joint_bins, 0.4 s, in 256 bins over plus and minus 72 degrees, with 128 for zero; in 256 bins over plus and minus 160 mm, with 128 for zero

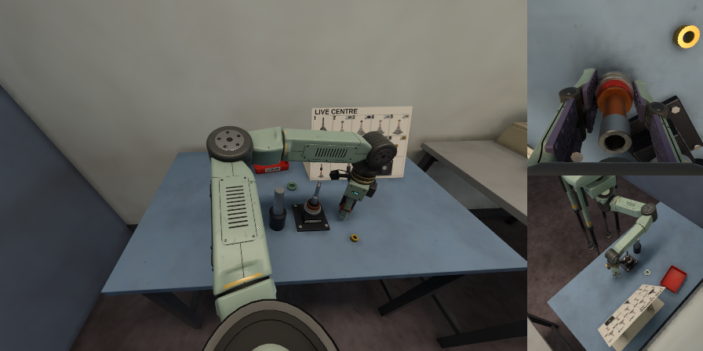R joints -24 106 91 106 75 85 -145, 643 -242 840, 0 0 -100, -89 45 0, 38. Torso joints 592. Base. Camera 240 7 1329, 75 7 -66, 9 -100 0

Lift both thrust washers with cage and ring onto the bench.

129 126 131 129 131 125 127 0 128 128 128 128
